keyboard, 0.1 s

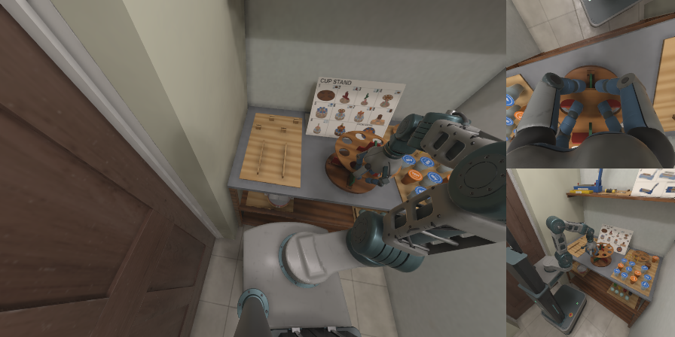R 443 575 345, 4 100 8, -34 -6 94, 37, tips 0 -24 155, 24 0 156, 0 32 157, -32 0 158. Base. Camera 732, 0 84 55, 100 0 0

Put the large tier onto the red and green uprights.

> f12 x15
